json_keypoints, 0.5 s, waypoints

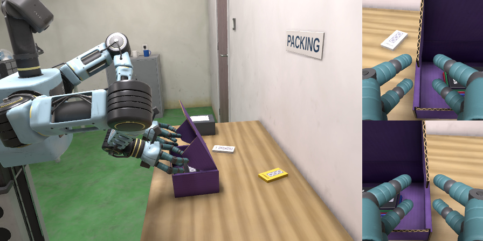R 468 -112 124, 90 -10 -43, -11 -99 0, 26, tips 19 -21 131, 19 21 131, -19 21 131, -19 -21 131. L 489 90 126, 89 -10 -44, -11 -99 0, 25, tips 19 21 131, 19 -21 131, -19 -21 131, -19 21 131. Base. Camera 322 -915 548, 18 93 -33, 97 -21 -7
{"right": {"points": [360.3, -100.9, 176.5, 470.3, -89.5, 124.5, 465.3, -135.4, 124.4], "thumb": [18.7, -21.2, 131.2], "index": [18.6, 21.1, 130.9], "middle": [-18.6, 21.4, 131.2], "ring": [-18.6, -20.8, 131.0]}, "left": {"points": [382.2, 102.0, 179.0, 486.9, 67.8, 126.2, 491.7, 112.7, 126.0], "thumb": [18.6, 20.5, 130.8], "index": [18.6, -20.8, 130.6], "middle": [-18.6, -20.9, 130.8], "ring": [-18.6, 20.9, 131.0]}, "base": [0.0, 0.0, 0.000]}

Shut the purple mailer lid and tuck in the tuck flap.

{"right": {"points": [357.8, -97.0, 259.0, 445.8, -85.0, 174.9, 440.4, -131.6, 175.6], "thumb": [18.7, -21.4, 131.2], "index": [18.6, 22.1, 130.8], "middle": [-18.6, 22.1, 131.1], "ring": [-18.6, -21.1, 130.9]}, "left": {"points": [376.8, 101.1, 218.2, 473.6, 68.8, 150.9, 477.6, 114.5, 150.5], "thumb": [18.6, 20.6, 130.7], "index": [18.6, -21.8, 130.7], "middle": [-18.6, -21.4, 130.3], "ring": [-18.6, 21.2, 130.9]}, "base": [0.1, -0.1, 0.000]}
